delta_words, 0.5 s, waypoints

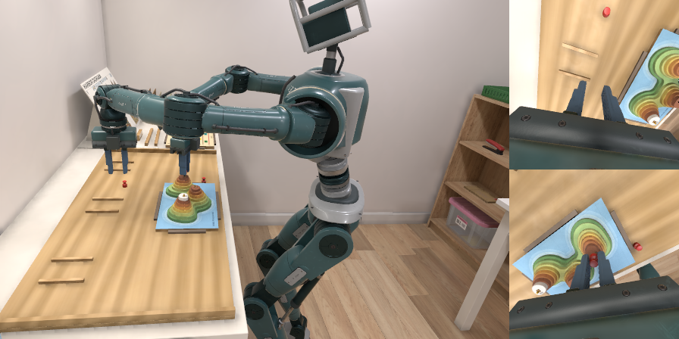R -183 474 982, 0 100 0, 21 0 98, 14. L -355 441 883, 0 100 0, 97 0 22, 28. Base. Camera 574, 4 42 91, 100 -9 0

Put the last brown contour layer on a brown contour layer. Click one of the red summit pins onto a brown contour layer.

R down 15 close 14 L right 0
